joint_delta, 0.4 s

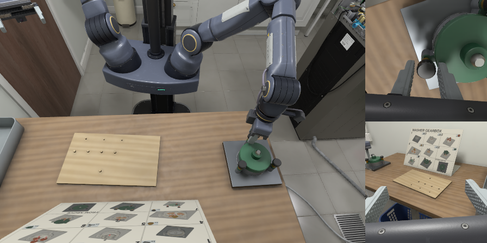R joints -10 -36 -69 113 37 86 66, 229 -391 1132, 74 66 -12, 67 -75 4, 110. L joints 57 31 50 87 135 -74 80, 455 425 944, 0 0 -100, 98 -20 0, 33. Torso joints 479. Base. Camera 842 196 1543, -57 -2 -82, -10 99 5

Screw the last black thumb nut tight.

L493498490498505503543467 B500500500
